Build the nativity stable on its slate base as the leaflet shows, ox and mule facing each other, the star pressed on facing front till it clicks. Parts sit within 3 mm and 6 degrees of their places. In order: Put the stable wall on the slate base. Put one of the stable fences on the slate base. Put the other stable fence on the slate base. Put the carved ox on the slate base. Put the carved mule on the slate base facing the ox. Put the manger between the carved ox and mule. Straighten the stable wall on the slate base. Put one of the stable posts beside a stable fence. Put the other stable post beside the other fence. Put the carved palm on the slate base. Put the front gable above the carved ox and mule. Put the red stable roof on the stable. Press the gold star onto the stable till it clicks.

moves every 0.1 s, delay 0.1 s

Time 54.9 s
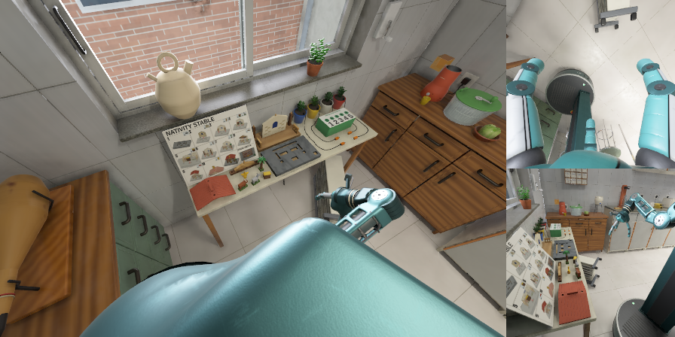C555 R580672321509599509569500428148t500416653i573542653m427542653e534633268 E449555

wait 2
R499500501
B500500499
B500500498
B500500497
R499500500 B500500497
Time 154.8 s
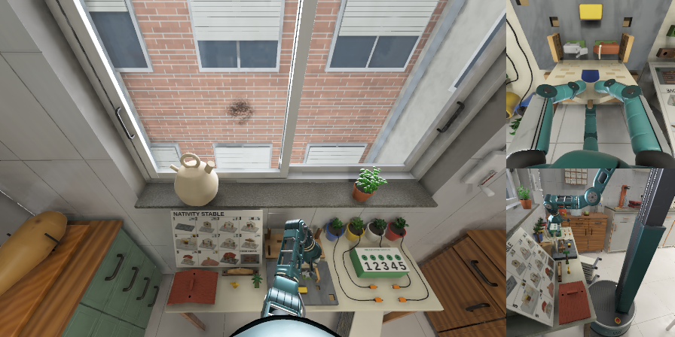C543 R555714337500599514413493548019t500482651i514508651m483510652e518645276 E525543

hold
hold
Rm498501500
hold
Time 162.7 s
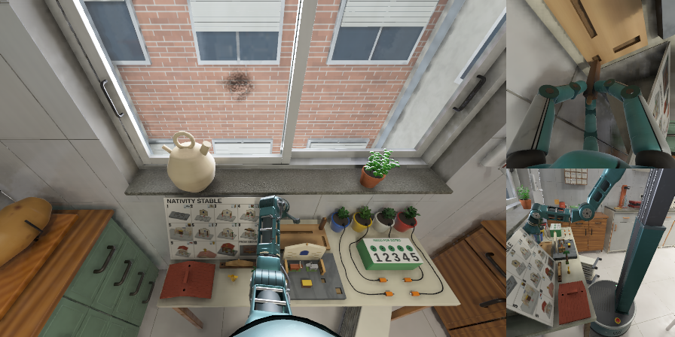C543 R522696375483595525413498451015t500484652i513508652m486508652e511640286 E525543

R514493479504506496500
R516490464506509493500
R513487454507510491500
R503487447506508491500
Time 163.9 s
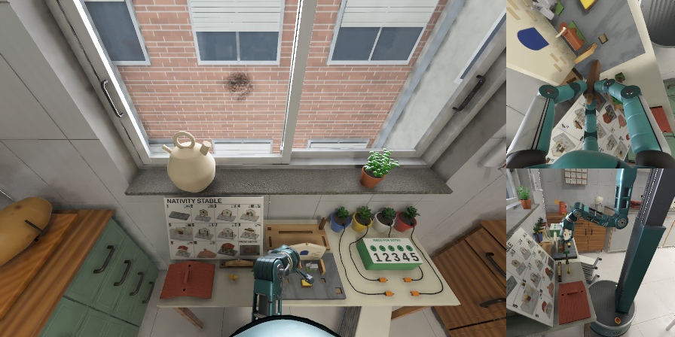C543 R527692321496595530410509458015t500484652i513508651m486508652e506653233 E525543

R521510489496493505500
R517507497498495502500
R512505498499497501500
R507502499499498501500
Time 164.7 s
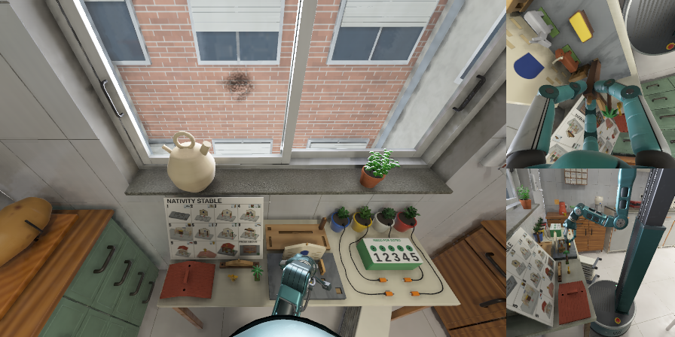C543 R536696315486596524414500449015t500484652i513508651m486508652e503653233 E525543

hold
R500502500501500499500
R500504500
R499505500
R499505500
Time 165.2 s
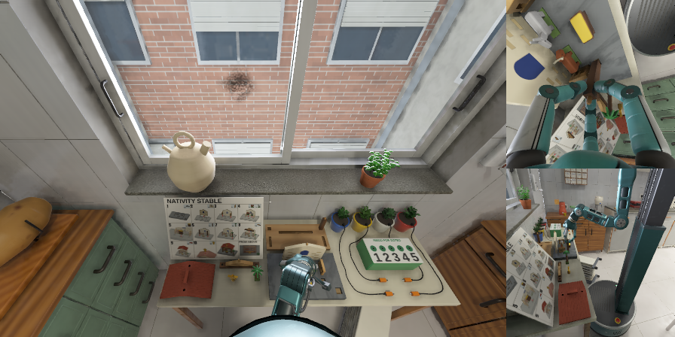C543 R537697315487596525414501449015t500484652i513508651m486508652e503653232 E525543

R500506500i491494495m509493495
R500507500i491494495m509493495
R500507500i492494495m509493495
R500505500m509493495
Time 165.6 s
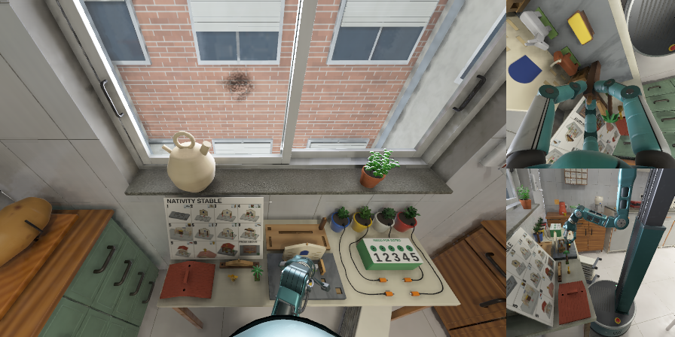C543 R536700315487596525414501449015t500484652i513508651m486508652e503653232 E525543

R500503500m509493495
Ri492494496m509493495
Rm509493495
Rm509493495
Rt500506497i494496497m507495496
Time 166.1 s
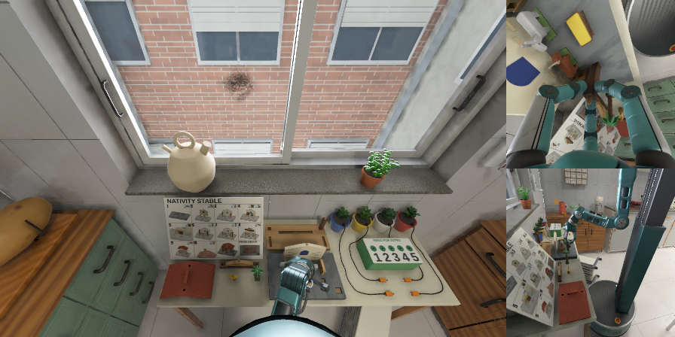C543 R536701316487596525414501449015t500484652i513508651m486508652e503653232 E525543

R500501500499500499500t500502499i498499499m502498499
Rt500499500i501500500m499500500
R500500501499500499500t500499500i501501500m499501500
Rt500498500i502501500m498501500
R501500501499501499500t500498500i503501500m498501500
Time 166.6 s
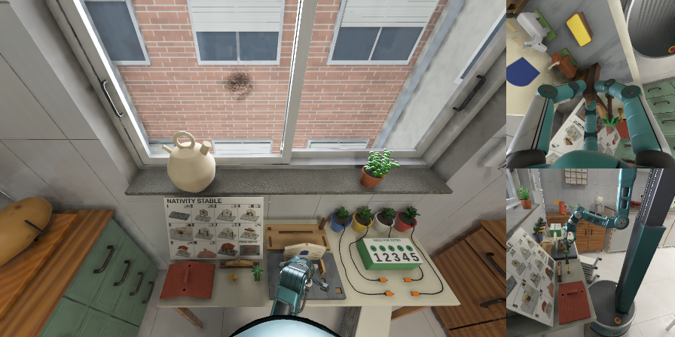C543 R536701316488596524414502449018t500482652i514508651m485509652e503653232 E525543

R502498501499501498500t500494500i505503500m495503500
R506491503501500495500t500489500i510506501m490506500
R511484507503500492500t500489500i510506501
R517477511505501489500
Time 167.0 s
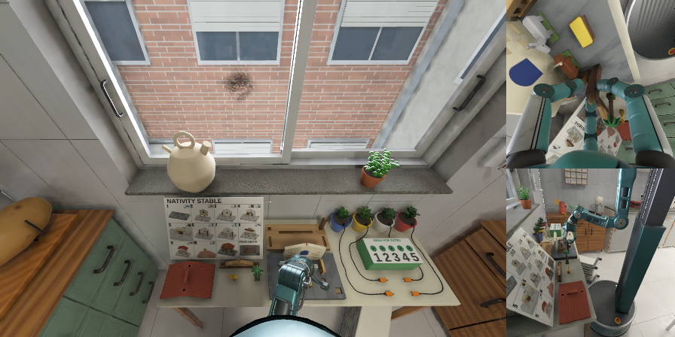C543 R538699316492597524414505449029t500476652i519511652m480512652e504653233 E525543

R521471517506502486500
R525468523506502487500i502501500
R526468529505501489500
R529472535504501492500
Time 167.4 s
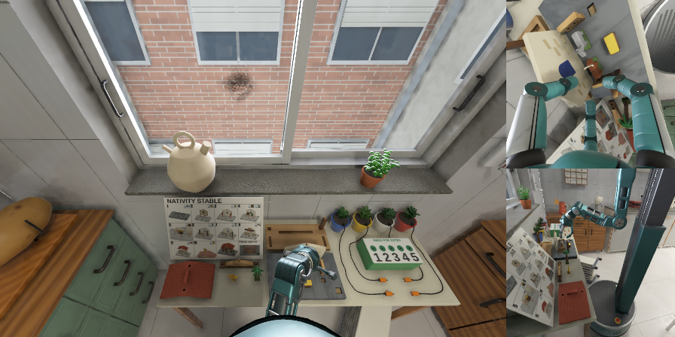C543 R547688323509595531416524452044t500469652i526515652m474515652e505653237 E525543

R530479538503500494500m499500500
R533489540502500495500
R535497540501499496500
R534506540501499498500
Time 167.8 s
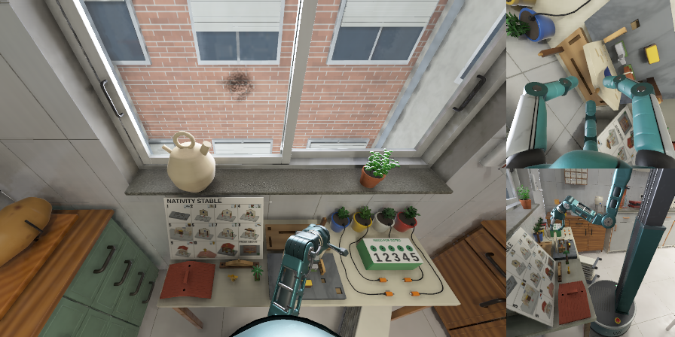C543 R560679339519592535418534454045t500469652i527515652m473515652e511652252 E525543

R533513540
R531518540500500501500
R530520539499500502500
R527520536498500504500
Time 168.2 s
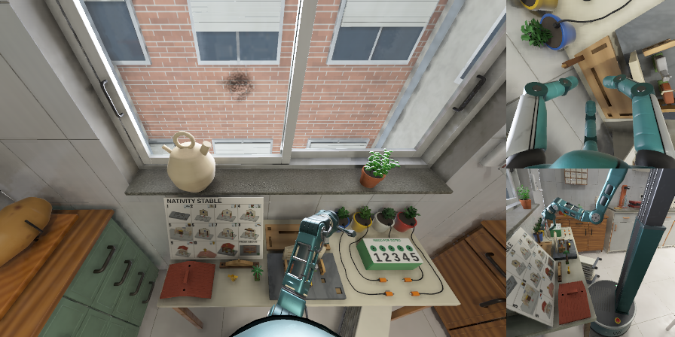C543 R574683356519592535419535453046t500469652i527515652m473516652e520647269 E525543

R523518531497500505500
R518514524497500505500
R513510517498500504500
R508507511499500503500
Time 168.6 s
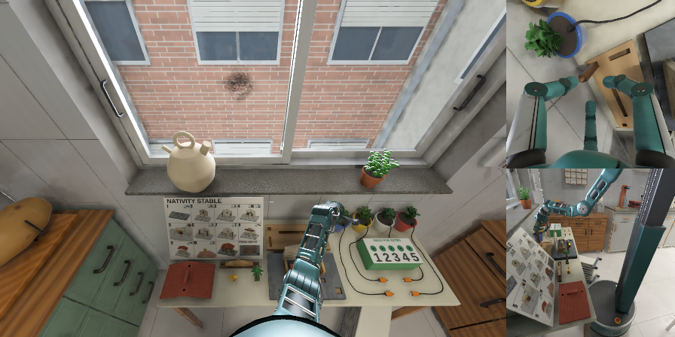C543 R584691370513594531417527451046t500469652i527515652m473516652e530637285 E525543

R505505507499500502500
R503502504
R502501502
hold
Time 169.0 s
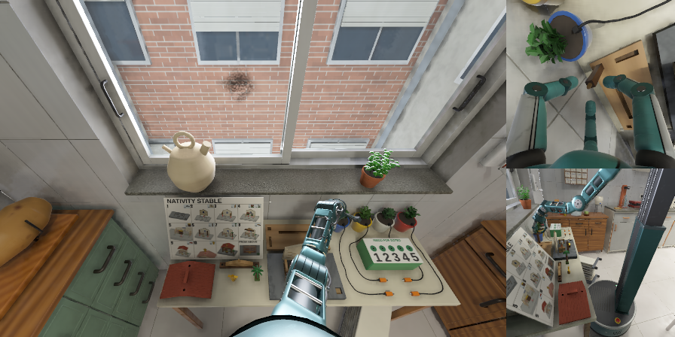C543 R587693373510595529416524451046t500469652i527515652m473516652e534632291 E525543

hold
hold
R499508502t500504500i496498500m503498500
R500515505
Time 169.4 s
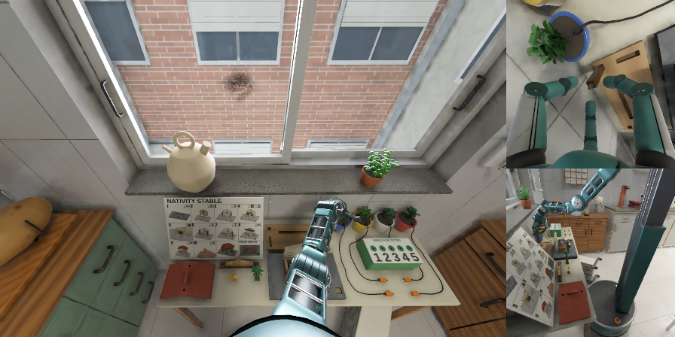C543 R587693374510595530416524451045t500469652i527515652m473516652e535631291 E525543

R500518506t500504500i496498500m503498500e505491511
R500516506t500504500i496498500m503498500e505490512
R500512504t500504500i496498500m503498500
R499507502t500504500i496498500m503498500
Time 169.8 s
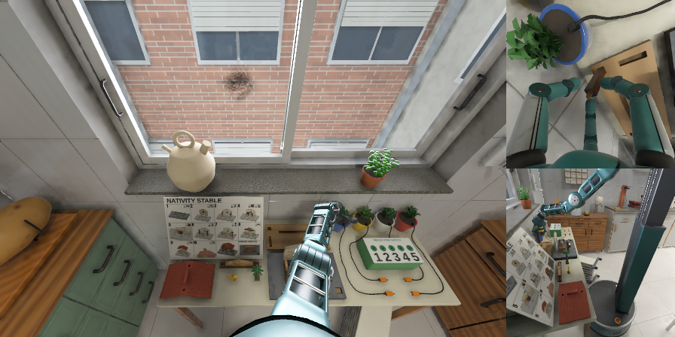C543 R587700376510595529416524451035t500474652i522513652m477513652e536627295 E525543

Rt500504500i496498500m503498500
Rt500504500i496498500m503498500
Rt500504500i496498500m503498500
Rt500504500i496497500m504498500
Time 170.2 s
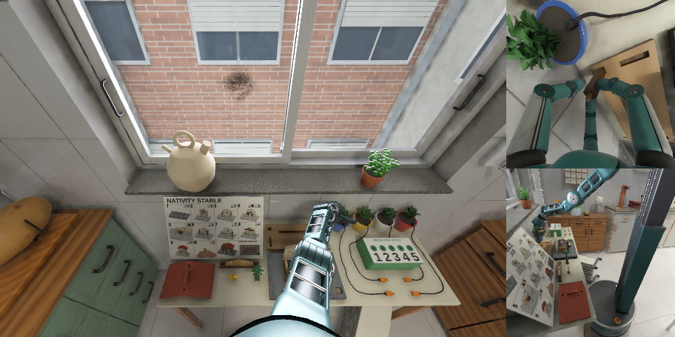C543 R587701376510595530416524451026t500479652i518510653m480511652e537625297 E525543

Rt500504500i496497500
Rt500504500i495497500m504498500
Rt500504500i495497500m504498500
R500499500t500501500i499499499m501500500
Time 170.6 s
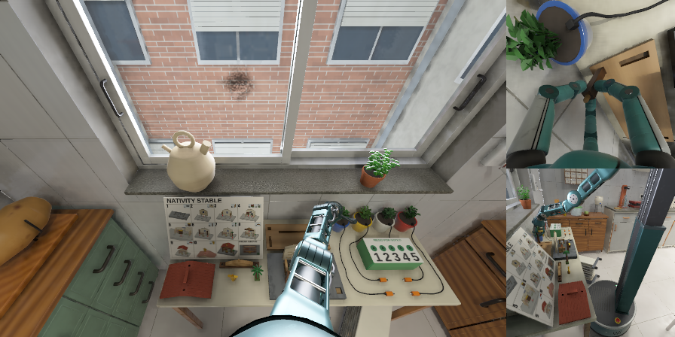C543 R587701376510595529416524451017t500484652i513508653m483510652e537625297 E525543

R501493500t500503498i495497497m504497497
R501487500t500507496i492495495m509495495
R500487500t500509496i490494494m511494494
R499490500t500508496
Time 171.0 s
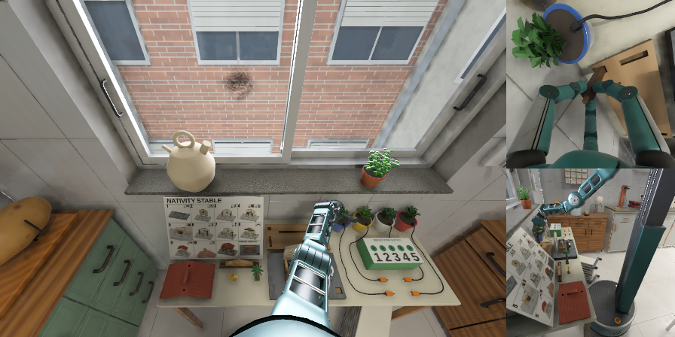C543 R587698376510595529416524451014t500485652i511506651m485509652e536627295 E525543

R499495500i494496496
R500498500i495497497
Rm509494495
Rm509494495
R500500498
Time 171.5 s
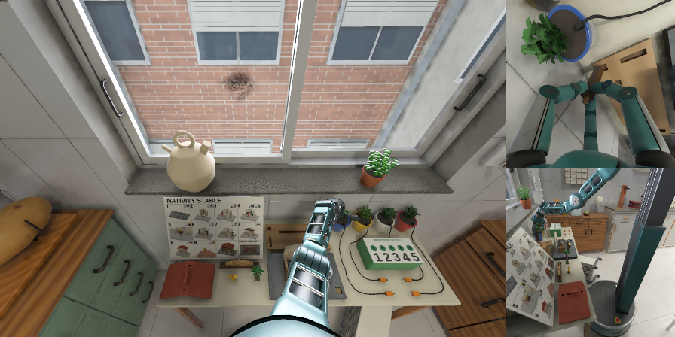C543 R587696376510595529416524451012t500485652i510506651m485509651e536628294 E525543

R499497489501500498500m509493495
R498494477503501495500m509493495
R496491462504501493500m509493495
R495488452504501492500m509493495
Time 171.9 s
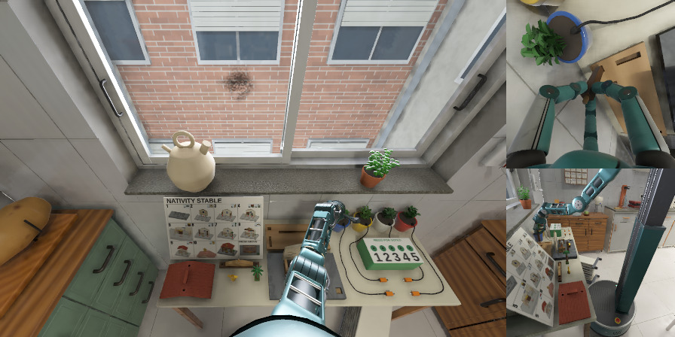C543 R586695371513594531417528452012t500485652i510506651m485509651e533634288 E525543

R496487446502501493500m509493495
R497488445501501494500m509492495
R497491446499501496500i495497498m509492495
R498494445m509492495
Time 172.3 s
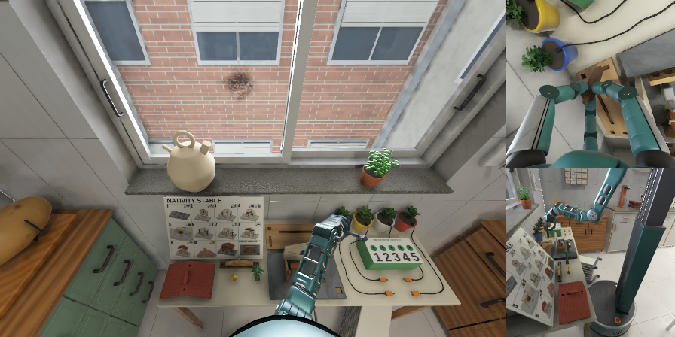C543 R585689351523591535420538454012t500485652i510506651m485509651e523648267 E525543

R496499446497499501500m508492495
R493505447496499504500m508492495
R490510455496499507500m508492495
R488514463497499509500m508492495
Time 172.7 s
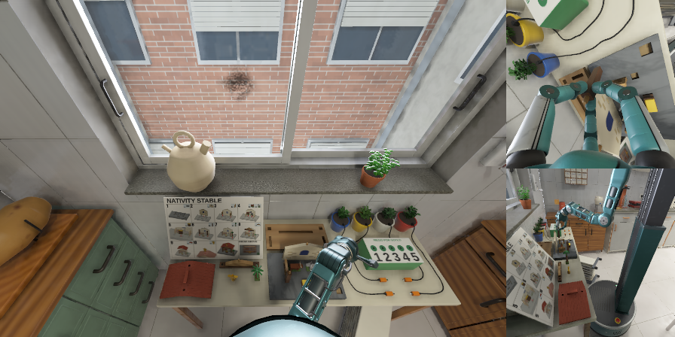C543 R583689328522592532419536453012t500485652i510506651m485509651e515652251 E525543

R486514476498499509500m509491495
R485512486499500509500m509491495
R488509493499500507500i496497498m509491495
R491506497499500505500t499508496m509491494
